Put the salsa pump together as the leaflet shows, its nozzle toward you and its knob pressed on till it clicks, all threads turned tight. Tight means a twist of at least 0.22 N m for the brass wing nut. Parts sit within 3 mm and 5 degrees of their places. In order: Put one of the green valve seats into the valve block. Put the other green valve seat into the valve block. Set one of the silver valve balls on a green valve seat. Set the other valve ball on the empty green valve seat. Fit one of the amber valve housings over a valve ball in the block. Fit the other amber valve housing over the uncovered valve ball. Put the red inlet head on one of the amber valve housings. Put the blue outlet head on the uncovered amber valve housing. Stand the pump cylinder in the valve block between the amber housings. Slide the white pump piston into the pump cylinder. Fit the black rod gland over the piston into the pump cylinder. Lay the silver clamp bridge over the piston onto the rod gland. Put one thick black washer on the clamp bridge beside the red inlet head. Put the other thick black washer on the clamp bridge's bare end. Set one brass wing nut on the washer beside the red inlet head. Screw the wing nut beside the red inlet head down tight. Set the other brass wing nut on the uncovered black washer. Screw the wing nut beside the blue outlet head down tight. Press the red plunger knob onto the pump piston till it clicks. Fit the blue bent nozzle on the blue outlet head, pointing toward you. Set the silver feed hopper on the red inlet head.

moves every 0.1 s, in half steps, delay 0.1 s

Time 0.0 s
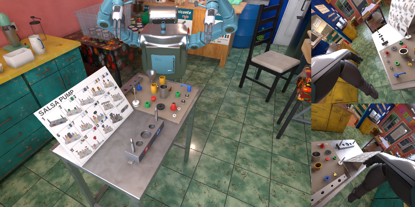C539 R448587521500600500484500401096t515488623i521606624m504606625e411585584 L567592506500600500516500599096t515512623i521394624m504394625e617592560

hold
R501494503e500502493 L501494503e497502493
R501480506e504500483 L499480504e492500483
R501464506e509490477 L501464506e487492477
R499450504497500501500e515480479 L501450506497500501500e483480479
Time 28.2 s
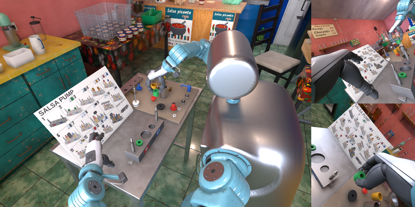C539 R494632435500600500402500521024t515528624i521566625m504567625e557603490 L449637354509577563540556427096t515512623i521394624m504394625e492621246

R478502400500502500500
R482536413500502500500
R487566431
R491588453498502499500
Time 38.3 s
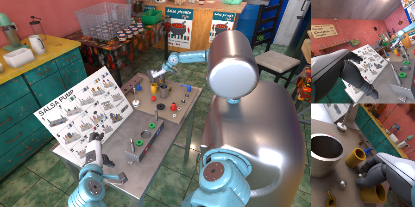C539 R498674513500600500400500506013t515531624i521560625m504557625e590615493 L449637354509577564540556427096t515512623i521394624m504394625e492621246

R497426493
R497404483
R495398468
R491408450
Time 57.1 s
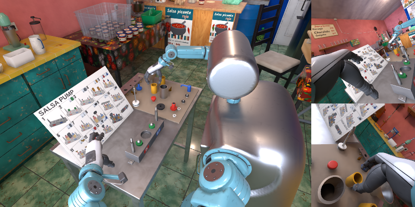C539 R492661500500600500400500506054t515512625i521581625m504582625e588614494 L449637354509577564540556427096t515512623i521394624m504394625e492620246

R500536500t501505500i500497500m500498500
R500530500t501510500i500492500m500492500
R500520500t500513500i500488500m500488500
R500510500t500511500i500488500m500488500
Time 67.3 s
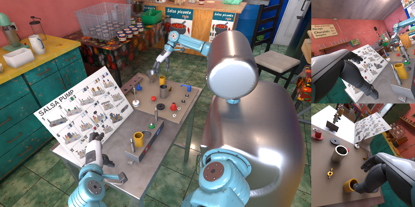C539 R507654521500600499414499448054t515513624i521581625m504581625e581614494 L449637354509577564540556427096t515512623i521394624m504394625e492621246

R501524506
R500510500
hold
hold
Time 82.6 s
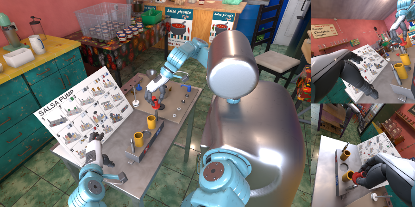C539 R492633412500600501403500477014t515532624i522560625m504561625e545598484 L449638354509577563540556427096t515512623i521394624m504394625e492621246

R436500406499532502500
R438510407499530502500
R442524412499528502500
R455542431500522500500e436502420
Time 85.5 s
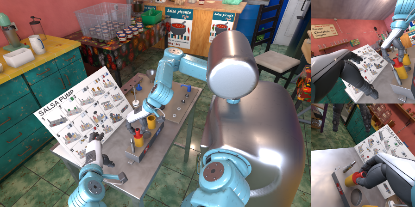C539 R475649386500600501400500506015t515531624i521561625m504561625e517600456 L449637354509577564540556427096t515512623i521394624m504394625e492621246

Rt501499500i500501500m500501500
Rt501498500i500502500m500502500
Rt500498500i500503500m500503500
Rt500495500i500505500m500506500
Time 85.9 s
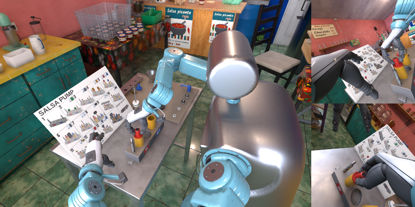C539 R475649386500600501400500506020t516529624i521564625m504563625e517600456 L449637354509577564540556427096t515512623i521394624m504394625e492621246

Rt499496500i500505500
hold
hold
R500496500
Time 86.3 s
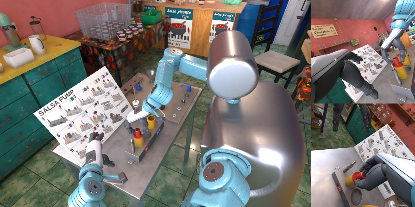C539 R475649386500600501400500506028t515525624i521568625m504568625e517600456 L449637354509577564540556427096t515512623i521394624m504394625e492621246

R500478500
R499456504
R499432523
R497422547500502500500i500501500m500501500e532458531
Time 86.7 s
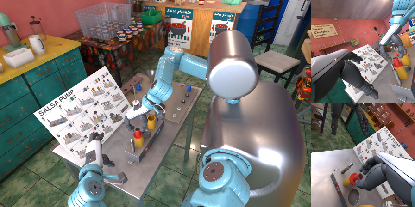C539 R475640388500600501400500506029t515525624i521568625m504568625e518596458 L449637354509577564540556427096t515512623i521394624m504394625e492621246

R494440576e548470554
R494468598500502500500
R493492609500502500500
R494502612500502500500
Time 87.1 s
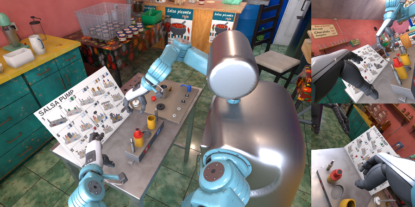C539 R473632407500600500400500507030t515525624i521569625m504569625e530594471 L449638354509577564540556427096t515512623i521394624m504394625e492621246

R494506612500502500500
R493508609500502500500
R492512611500504500500
R492512611e563516538
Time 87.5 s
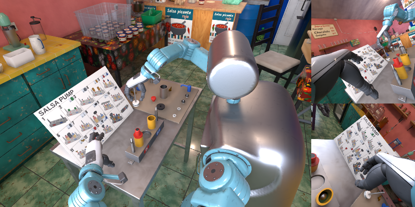C539 R472634430500600500400500509030t515525624i521569625m504569625e544600483 L449637354509577564540556427096t515512623i521394624m504394625e492621246

R495512610
R494510612502502501500
R492510611500504500500
R493510609
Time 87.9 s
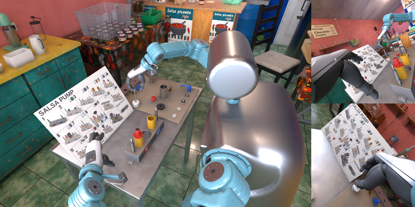C539 R470636454500600500401500511030t515525624i521569625m504569625e556603489 L449637354509577564540556427096t515512623i521394624m504394625e492621246

R493510609
R494512612503502499500e526506508
R492512611502504501500e518504505
R493512609e514508505
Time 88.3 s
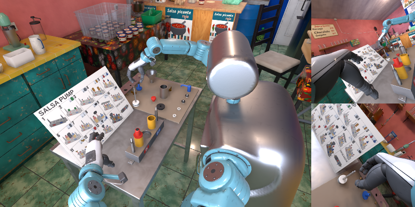C539 R468638478500600500401500512030t515525624i521569625m504569625e562605491 L449637354509577564540556427096t515512623i521394624m504394625e492620246

R493520609500502500500e503510502
R494532608e497512501
R493548595502502501500
R495564581502504501500
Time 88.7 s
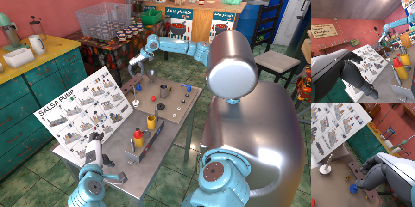C539 R467645500500600499401500514030t515525624i521569625m504569625e562608491 L449637354509577564540556427096t515512623i521394624m504394625e492621246

R496574555
R499572530
R499556512
R501534503
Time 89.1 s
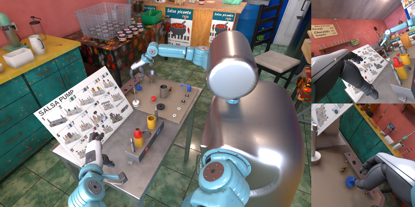C539 R467659508500600500401500515030t515525624i521569625m504569625e561614491 L449637354509577564540556427096t515512623i521394624m504394625e492621246

R500516500
hold
hold
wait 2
R500512500
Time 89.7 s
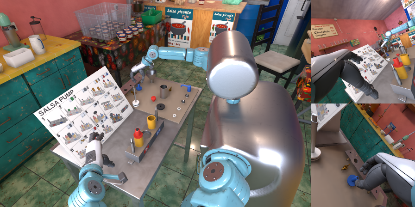C539 R467661508500600500401500515030t515525624i521569625m504569625e561615491 L449637354509577564540556427096t515512623i521394624m504394625e492621246

R500524500
R500534500
R500536500t500502500i500498500m500498500
R500532500t500504500i500496500m500496500
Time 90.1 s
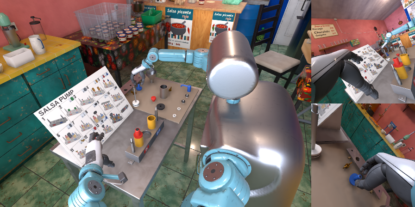C539 R467668508500600500401500515029t515525624i521569625m504569625e561617491 L449637354509577564540556427096t515512623i521394624m504394625e492621246

R498520499
R500510500t500504500i500496500m500496500
R500502500t500503500i500496500m500496500
Rt500503500i500496500m500496500
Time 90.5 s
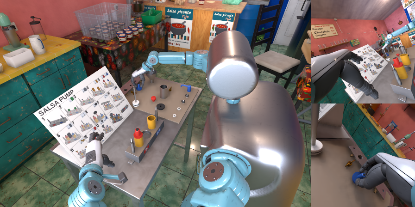C539 R467671508500600500401500515020t516530624i521564625m504564625e561619491 L449637354509577564540556427096t515512623i521394624m504394625e492621246

Rt500503500i500496500m500496500
Rt500503500i500496500m500496500
Rt499503500i500496500m500496500
Rt499503500i500496500m500496500
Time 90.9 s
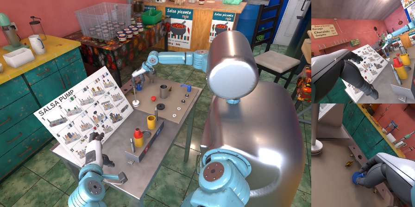C539 R467670508500600500401500515011t516533624i521559625m504559625e561619491 L449637354509577564540556427096t515512623i521394624m504394625e492621246

Rt500503500i500496500m500496500
Rt500499500i500495500m500495500
Rt500503499i500498499m500500499
Rt501511497i500495498m500498499
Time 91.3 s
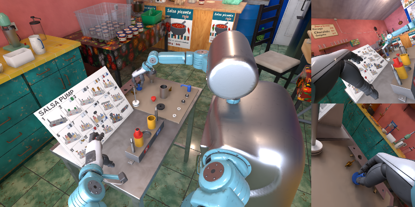C539 R467670508500600500401500515008t515533624i521556626m504556625e561618491 L449637354509577564540556427096t515512623i521394624m504394625e492621246

Rt502519494i499492496m500497498
Rt502519493i499490496m501495498
Rt501512496i499492497
hold
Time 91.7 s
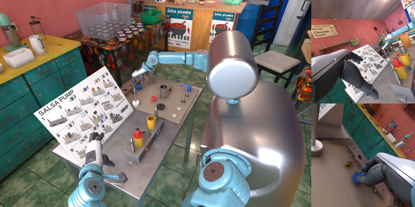C539 R467670508500600500401500515005t515537624i521556625m504557625e561618491 L449637354509577564540556427096t515512623i521394624m504394625e492621246

hold
R500480500
R501456496e503476502
R504428481
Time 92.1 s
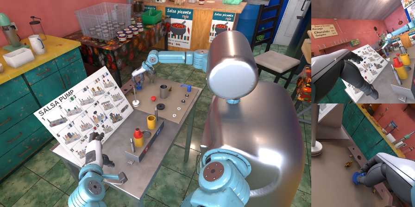C539 R467666508500600500401500515005t515536624i521556625m504557625e561616491 L449637354509577564540556427096t515512623i521394624m504394625e492621246

R510414461
R516420438500502500500
R518434420t501512496
R520450407500502500500t501514495i500490496m500493497
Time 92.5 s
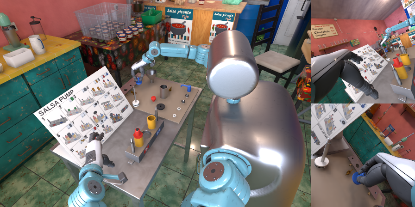C539 R470650496499600500401499516005t515536624i521556625m505557625e566610492 L449637354509577564540556427096t515512623i521394624m504394625e492621246

R522464401499502497500t501516494i499489496
R523474399499504497500t501517494
R524476398i499489496m500493497e498484499
R523478395e494480498
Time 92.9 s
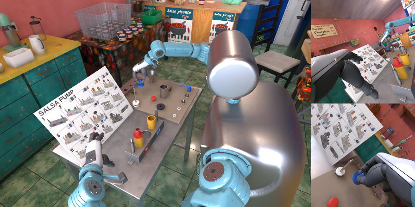C539 R474643474500600501402500518005t515537624i521556625m504557625e567608492 L449637354509577564540556427096t515512623i521394624m504394625e492620246

R522480397497502501500
R522480397498504499500
R522480397
R522478397500502500500
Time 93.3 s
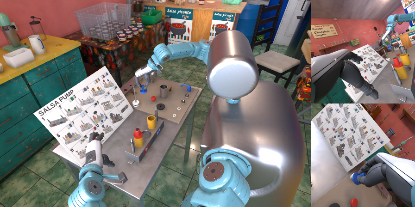C539 R480639452500600501402500520004t515537624i522555625m504557625e561604491 L449637354509577564540556427096t515512623i521394624m504394625e492621246

R522480397
R525482396498502499500
R525486396498504499500e435468468
R523498395e429466459
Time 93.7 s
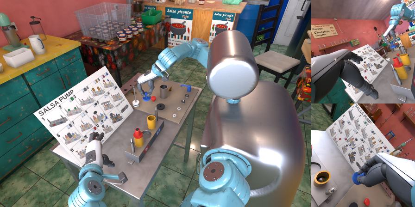C539 R485635430500600500402500522004t515537624i522555625m504557625e549599486 L449637354509577563540556427096t515512623i521394624m504394625e492620246

R522512401500502500500e427480455
R516532424498502499500e439498461
R512546450
R507544476
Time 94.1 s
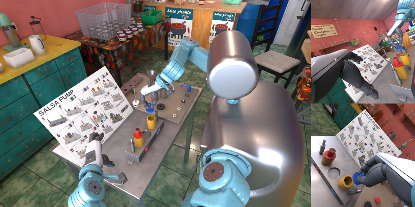C539 R489641414500600500403500523004t515537624i522555625m504557625e536598478 L449637354509577564540556427096t515512623i521394624m504394625e492621246

R503532492t501511496i499493497m501494497
R500516500
hold
hold
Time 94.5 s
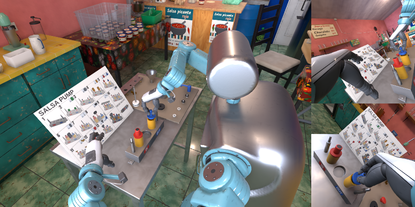C539 R489645413500600500403500523005t515536624i521555625m504556625e535600477 L449637354509577564540556427096t515512623i521394624m504394625e492621246

R500500500
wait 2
R500500500502500501500
R501502498502500504500
R499504497502500504500
hold
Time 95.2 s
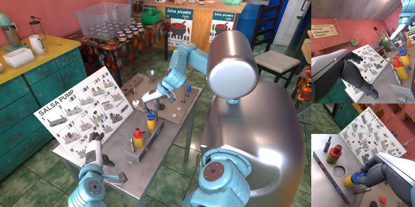C539 R489646413498600501403498523005t515536624i521555625m504556625e535600477 L449637354509577564540556427096t515512623i521394624m504394625e492621246

R500504500
R500508500
R500510500
R500508500
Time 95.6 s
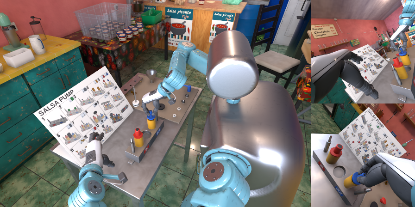C539 R489647412498600501403498523005t515536624i521555625m504556625e534601477 L449637354509577564540556427096t515512623i521394624m504394625e492621246

R500508500
R501508498
R501508498
hold
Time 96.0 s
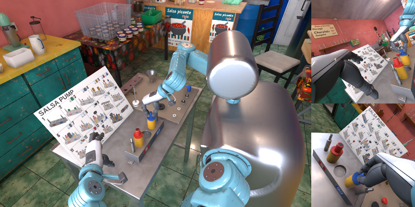C539 R489649412498600501403498523005t515536624i521555625m504556625e534602477 L449637354509577564540556427096t515512623i521394624m504394625e492621246

hold
Rt501510497i499495498m500495498
Rt500503499i500498499m500498499
Rt500499500i500501500m500501500
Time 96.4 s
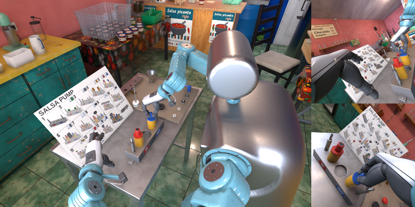C539 R489649412498600501403498523005t515536624i521555625m504556625e534602477 L449637354509577564540556427096t515512623i521394624m504394625e492621246

Rt500499500i500501500m500502500
Rt500498500i500502500m500502500
Rt500498500i500502500m500503500
Rt500495500i500507500m500506500
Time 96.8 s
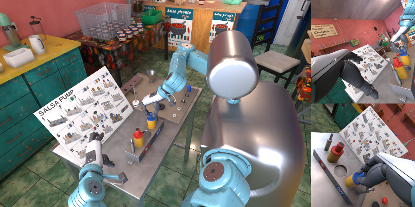C539 R489649412498600501403498523010t515534624i521557625m504559625e534602477 L449637354509577564540556427096t515512623i521394624m504394625e492621246

Ri500507500m500506500
hold
hold
R500496500
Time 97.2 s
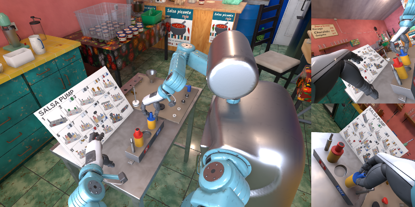C539 R489649412498600501403498523020t515529624i521564625m504565625e534602477 L449637354509577564540556427096t515512623i521394624m504394625e492621246

R500480500
R501460506
R506446526
R513442552t500496500i500504500m500504500
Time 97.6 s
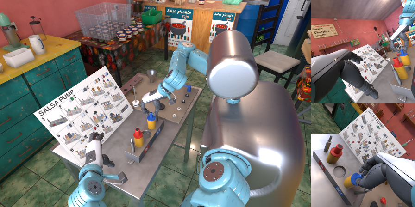C539 R489643413498600501403498523021t515529624i521564625m504565625e537599478 L449637354509577564540556427096t515512623i521394624m504394625e492621246

R519458578t500490500i500510500m500509500
R524480596t500485500i500514500m500514500e604506554
R527498603t500483500i500517500m500517500
R527504603499500497500t500486500i500513500m500513500
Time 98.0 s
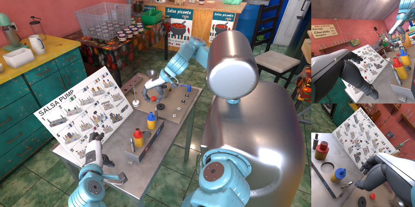C539 R493636431498600501403498523043t515518624i521576625m504576625e557600489 L449638354509577564540556427096t515512623i521394624m504394625e492621246

R525506602
R524506603
R525508602
R525508602
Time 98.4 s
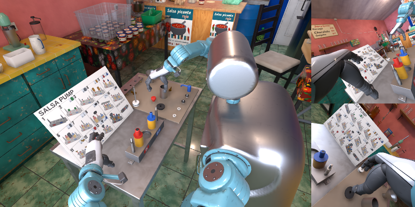C539 R499637452499600500403499523064t515507624i521586625m504586625e580605494 L449637354509577564540556427096t515512623i521394624m504394625e492621246

R525512602
R525518602
R524530599
R522540588499500497500
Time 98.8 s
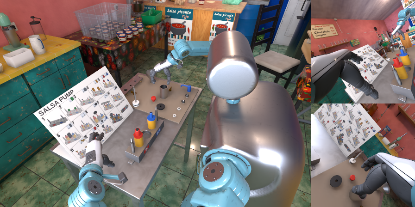C539 R504641474499600500403499523064t515507624i521586625m504586625e597609492 L449637354509577564540556427096t515512623i521394624m504394625e492621246

R516550565
R511556541
R505546521
R502530508
